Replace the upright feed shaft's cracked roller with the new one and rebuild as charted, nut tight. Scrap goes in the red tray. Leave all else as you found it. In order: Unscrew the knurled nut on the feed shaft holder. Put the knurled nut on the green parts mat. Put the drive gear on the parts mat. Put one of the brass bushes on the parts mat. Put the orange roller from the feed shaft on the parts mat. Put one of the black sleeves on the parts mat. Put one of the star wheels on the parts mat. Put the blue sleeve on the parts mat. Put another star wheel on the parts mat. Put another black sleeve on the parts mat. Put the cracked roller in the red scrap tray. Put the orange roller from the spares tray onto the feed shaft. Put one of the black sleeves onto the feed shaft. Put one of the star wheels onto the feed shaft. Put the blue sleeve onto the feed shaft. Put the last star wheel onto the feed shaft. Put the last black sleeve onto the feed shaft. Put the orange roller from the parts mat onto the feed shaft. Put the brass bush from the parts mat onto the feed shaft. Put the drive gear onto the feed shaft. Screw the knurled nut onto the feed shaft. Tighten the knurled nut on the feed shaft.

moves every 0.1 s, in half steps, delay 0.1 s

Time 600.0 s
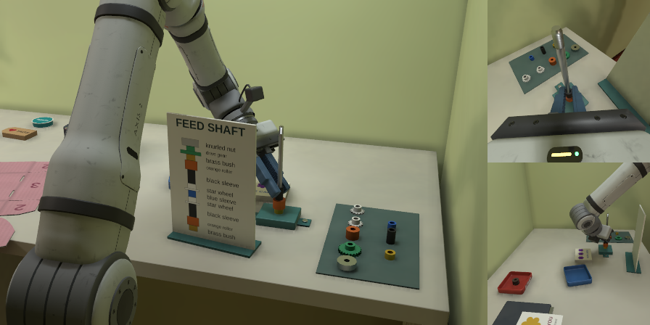C522 R518602478551564442425500434013e471508440

R499502498500500500524
hold
hold
R500498500
hold
hold
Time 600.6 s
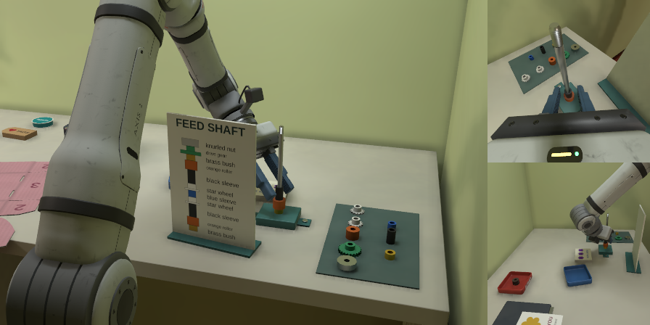C522 R518603477551564442425500434037e471508440

hold
hold
R482500521
R470500542500502500500
R495502554500508500500
R533504554500514500500
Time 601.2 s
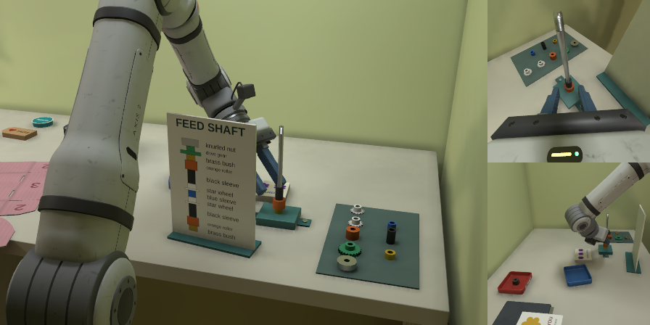C522 R514602483550564442424500435037e469510443

R565506543500518500500
R584506528500520500500
R592504511500522500500
R594504502500522500500
R590504490500522500500
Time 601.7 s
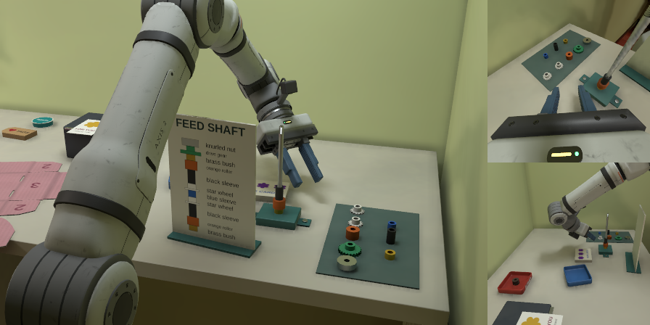C522 R534604492538564433413499450037e481522453

R585504483501520497500
R566504482501516497500
R542502486500510500500
R520500491
R509498497
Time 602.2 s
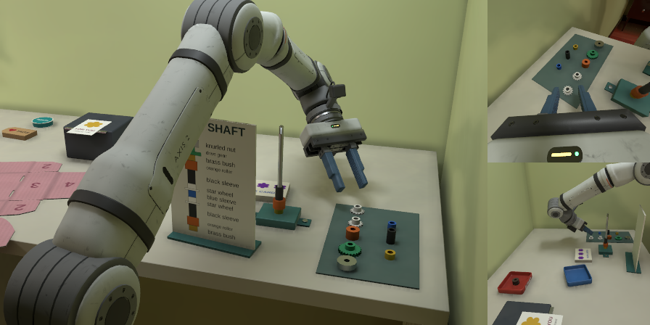C522 R551605488527564429407500464037e495531455

R502498499
R500500500
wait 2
R503514490
R506528481500502500500
R507532478
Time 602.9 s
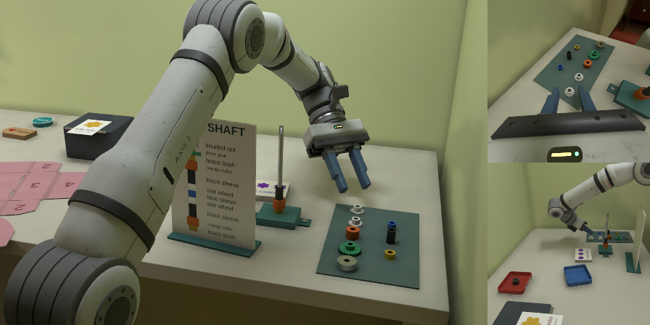C522 R552606488528564429407500463037e496531454

R506526485500500500472
R503516490
R502506495
hold
hold
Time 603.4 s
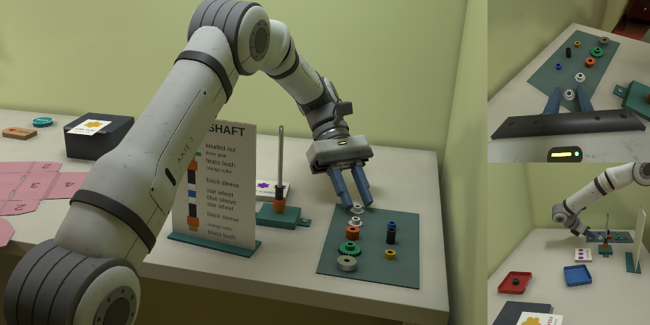C522 R554612484528564429407500464026e497531454

hold
hold
hold
hold
R497476499
R493450498
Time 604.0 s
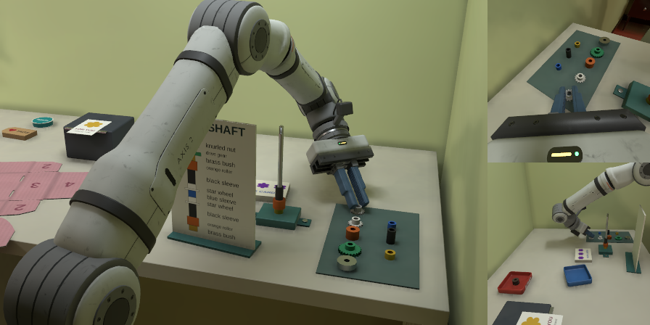C522 R554611484527564428407500464013e497531454

R477428495500494500500
R459422493500488500500
R446418491500484500500
R439422489500482500500
R437424490500482500500
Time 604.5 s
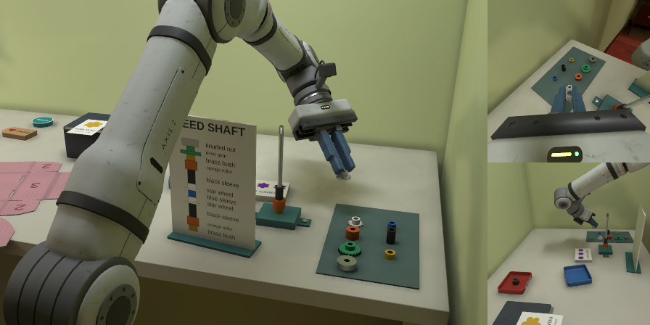C522 R544592482534565432411500455013e489519447

R437424490500480500500
R437426490500482500500
R437426488500484500500
R437430490498484501500
R439440489498486501500
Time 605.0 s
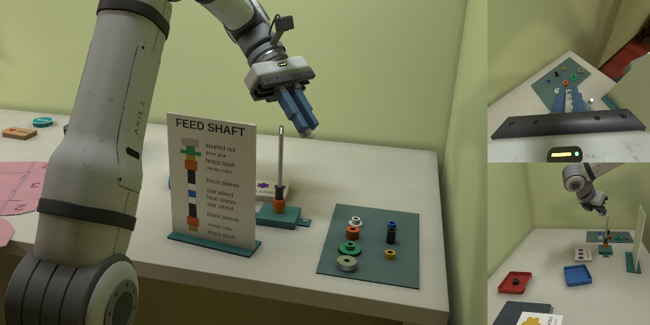C522 R527572479546565439420500440013e474504433

R452468491500490500500
R468494494500492500500
R485504499
hold
hold
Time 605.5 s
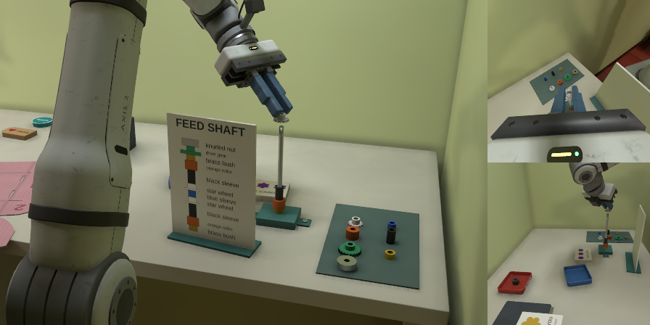C522 R518566478551564442425500434013e467499426

hold
R500504500
R500508500
R500510500
R500510500
R499510498
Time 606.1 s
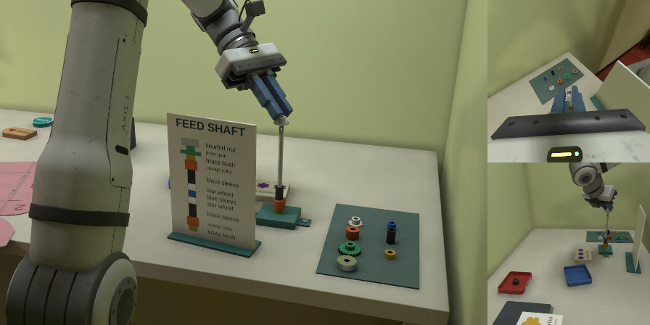C522 R518567478550564442425500434013e467500426

R499510498
R500506500
hold
hold
hold
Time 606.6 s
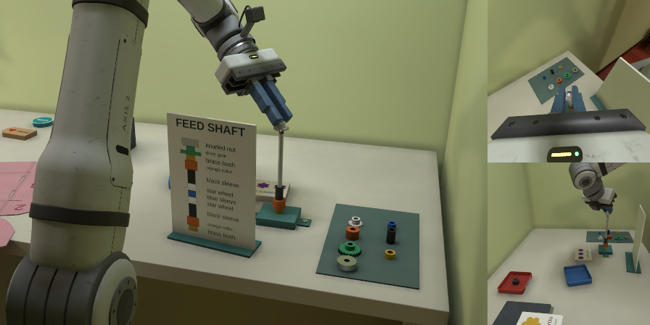C522 R518570478550564442425500434013e467500427

R500530500
R500562500
R500576500
R500574500
R500572500
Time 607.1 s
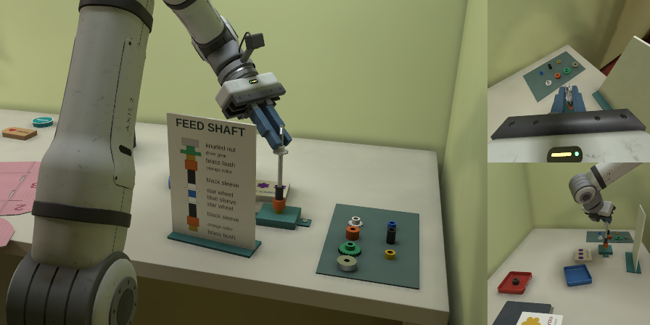C522 R518582478551564442425500434013e468502430

R500570500
R500552500
R499532498
R499514498
hold
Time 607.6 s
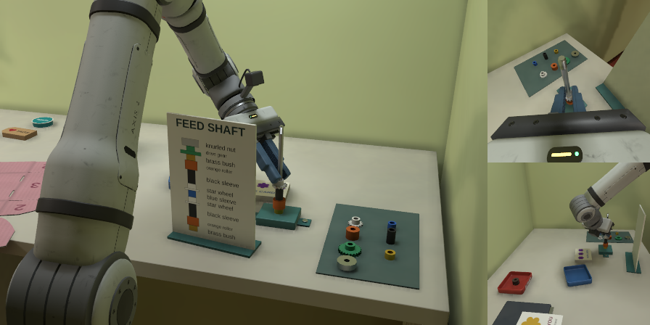C522 R518596477551564442425500434013e470506437

hold
R498502501500500500524
hold
R500500500
hold
hold
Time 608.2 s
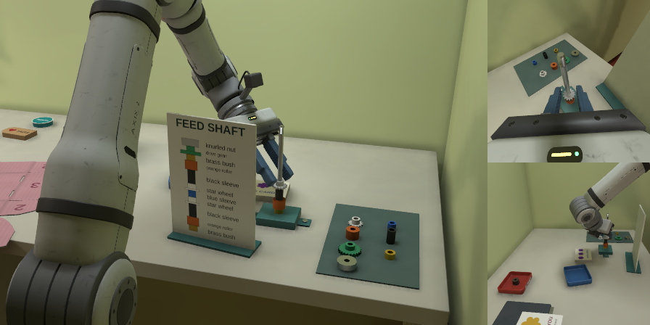C522 R518596478551564442425500434034e470506437

hold
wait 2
R482500521
R472500541500502500500
R500500549500508500500
R543502540500516500500
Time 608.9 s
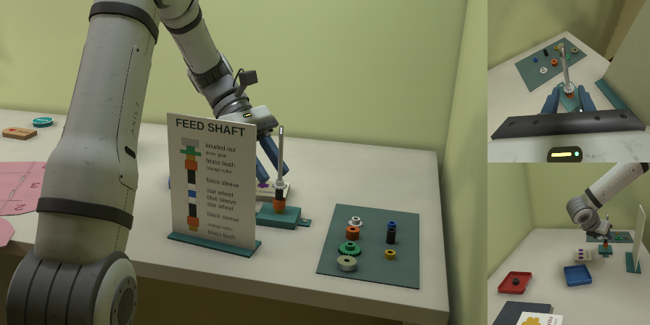C522 R515596482550564442424500434037e469508440

R579506521501520502500
R594510502500520500500
R598512483500524500500
R595516474500528500500
R592518466500530500500
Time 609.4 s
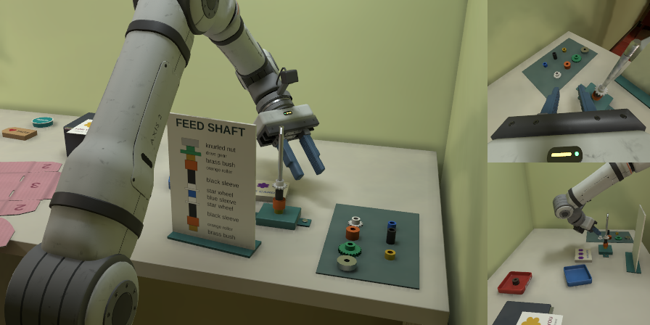C522 R534598486538564434414500450037e482517448

R588518461499530498500
R587518458499528498500
R583520459500524500500
R564516465502518499500
R545510476499512498500
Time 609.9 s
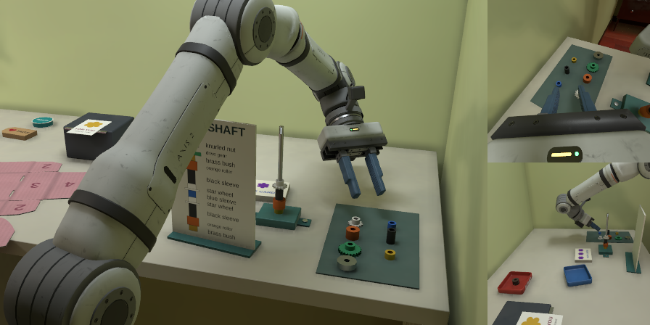C522 R558603476519564426403499474037e500528449

R523504488499506498500
R509502495500502500500
R501498497
hold
hold
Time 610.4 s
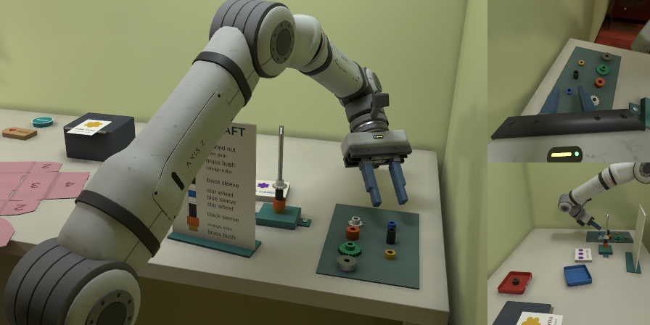C522 R564605473515564425402500481037e505531448

R500500500
hold
hold
R501516489
R504532480
R504536480
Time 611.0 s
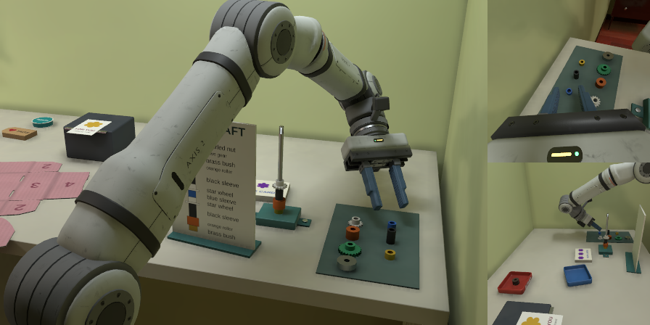C522 R565607471515564425402500480037e505531448

R503528484500500500472
R501516491
R501508496
hold
hold
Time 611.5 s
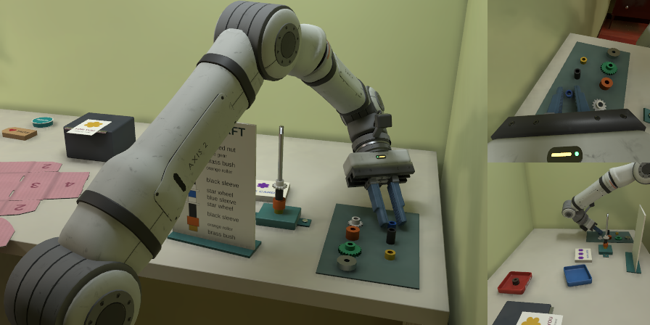C522 R565612468515564425402500480017e507531447

hold
hold
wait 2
R497474499
R496448499
R480428503502494499500
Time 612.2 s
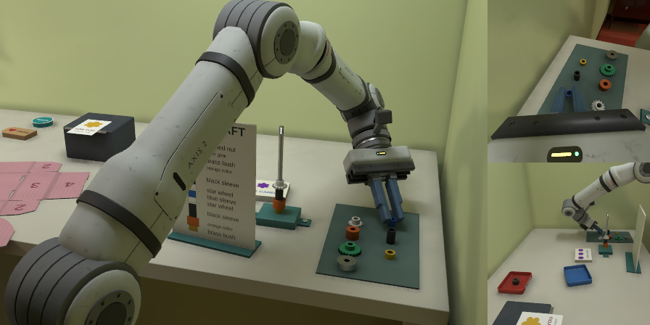C522 R565609468515564425402500480013e506530447

R462420507500488500500
R446416510500484500500
R439422513500482500500
R434428512498480501500
R432430513498478501500
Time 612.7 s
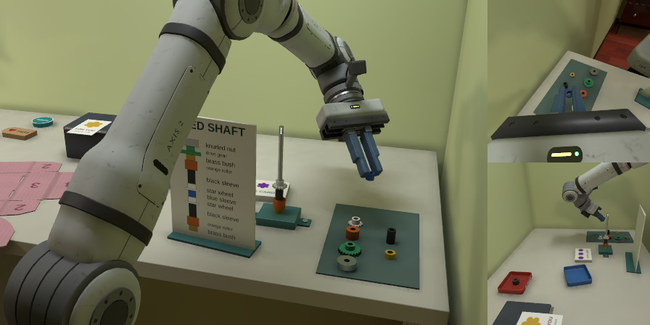C522 R553588471525565428405500467013e494517441

R431432513500478500500
R427436515500478500500
R423442516500476500500
R421448516500476500500
R421454516500476500500
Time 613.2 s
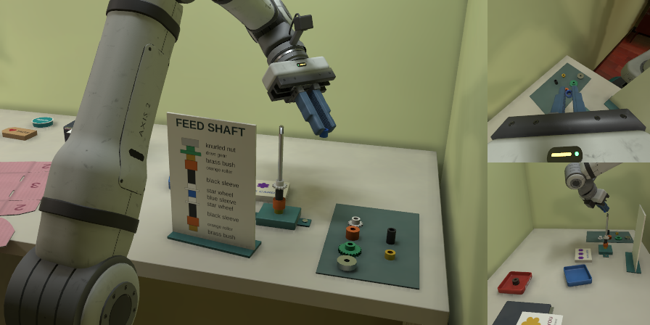C522 R533571475541564435415500447013e478505432

R427464515498476501500
R444488511498482501500
R467508507501490502500
R487512505
R496504501
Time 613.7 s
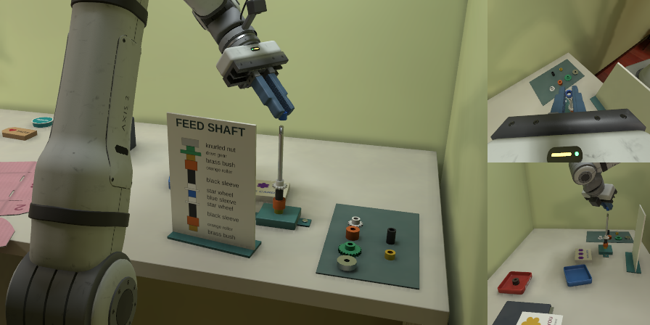C522 R518567477550564442425500434013e467499426

R497500499500500500500
R500500500
hold
R500504500
R500510500
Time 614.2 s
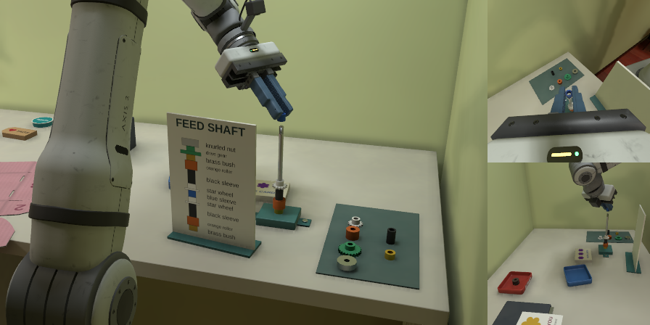C522 R518567478550564442425500434013e467499426

R500510500
R502510499
R499510498
R499510498
R500506500
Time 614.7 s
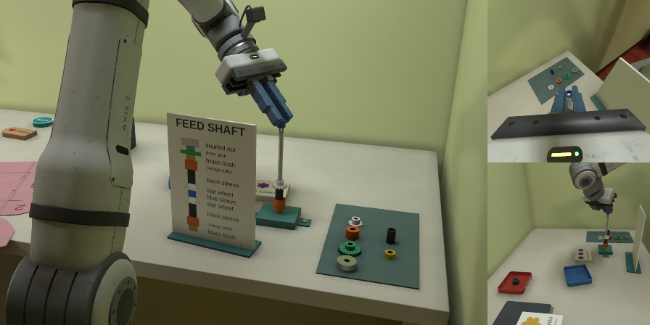C522 R518570477550564442425500434013e467500427

hold
hold
hold
R500540500
R500580500
R500598500
